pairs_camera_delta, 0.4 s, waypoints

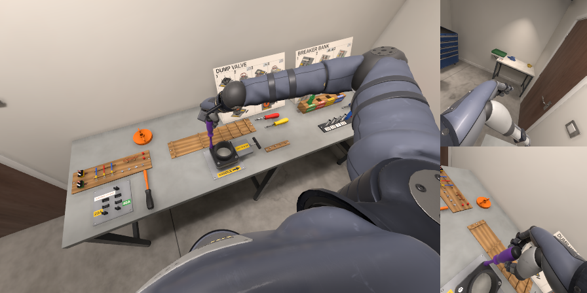R -37 -95 653, 1 53 85, -65 -64 40, 20, tips 15 27 124, 24 65 125, 6 59 124, -10 43 56, -22 42 51. L -506 -1 181, -65 -15 74, 63 -65 42, 96, tips 15 12 123, 21 -106 124, 4 -106 125, -13 -107 122, -28 -104 102. Base. Head -22 57. Camera 1614, 0 -54 -84

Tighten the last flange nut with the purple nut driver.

R: position x=+1 y=+4 z=+2 rotation rx=+0.3 ry=+26.4 rz=+41.2 grip=-15 thumb thumb_x=+2 thumb_y=+22 thumb_z=-7 index index_x=-2 index_y=-17 index_z=-6 middle middle_x=+0 middle_y=-6 middle_z=-2 ring ring_x=+0 ring_y=+0 ring_z=+0 little little_x=+1 little_y=-1 little_z=+0 | L: position x=-2 y=-1 z=+1 rotation rx=+0.0 ry=+0.0 rz=+0.0 | base forward=+0 left=+0 turn_left=+0.0 | head pan=+0.1 tilt=-0.1
